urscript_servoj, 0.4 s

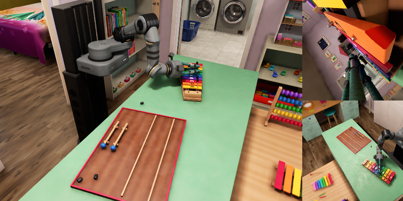R joints -57 86 56 119 70 95 -114, 598 217 76, 60 78 -17, -10 -14 -99, 15. Torso joints 697. Base. Camera 877 -945 665, -36 73 -58, 89 46 2
servoj([-1.0023, 1.4927, 0.9780, 2.0777, 1.2163, 1.6579, -1.9893])
rq_move(224)
set_torso([0.697])
set_base([0.000, 0.000, 0.0000])

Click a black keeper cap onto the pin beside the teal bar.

servoj([-1.0019, 1.4959, 1.0254, 2.0599, 1.2140, 1.6676, -2.0233])
rq_move(239)
